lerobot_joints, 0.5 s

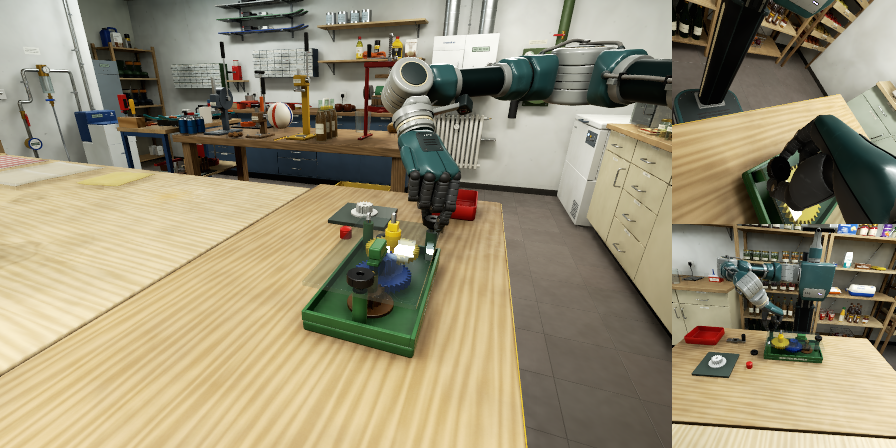R joints 101 61 -102 98 131 -87 -93, 438 -209 88, 1 0 -100, -60 80 0, 14, tips 17 27 124, 15 66 125, 6 45 62, -10 43 56, -22 42 51. Torso joints 655. Base. Camera 383 331 290, 35 -86 -37, -93 -38 -1
{"j1.pos": 100.6, "j2.pos": 61.1, "j3.pos": -102.2, "j4.pos": 98.2, "j5.pos": 131.2, "j6.pos": -86.9, "j7.pos": -92.7, "grip.pos": 14, "thumb_x.pos": 16.6, "thumb_y.pos": 26.7, "thumb_z.pos": 124.4, "index_x.pos": 14.9, "index_y.pos": 65.6, "index_z.pos": 125.0, "middle_x.pos": 6.4, "middle_y.pos": 45.2, "middle_z.pos": 62.5, "ring_x.pos": -10.1, "ring_y.pos": 42.8, "ring_z.pos": 56.1, "little_x.pos": -21.9, "little_y.pos": 41.7, "little_z.pos": 51.0, "t1.pos": 654.7, "forward.pos": 0.0, "left.pos": 0.0, "turn_left.pos": 0.0}

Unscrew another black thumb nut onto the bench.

{"j1.pos": 106.1, "j2.pos": 43.8, "j3.pos": -111.1, "j4.pos": 96.0, "j5.pos": 121.6, "j6.pos": -109.9, "j7.pos": -144.4, "grip.pos": 0, "thumb_x.pos": 15.5, "thumb_y.pos": 48.9, "thumb_z.pos": 117.4, "index_x.pos": 17.9, "index_y.pos": 47.2, "index_z.pos": 119.1, "middle_x.pos": 6.4, "middle_y.pos": 45.0, "middle_z.pos": 63.2, "ring_x.pos": -10.5, "ring_y.pos": 42.6, "ring_z.pos": 55.9, "little_x.pos": -21.5, "little_y.pos": 41.6, "little_z.pos": 50.9, "t1.pos": 654.3, "forward.pos": 0.0, "left.pos": 0.0, "turn_left.pos": 0.0}
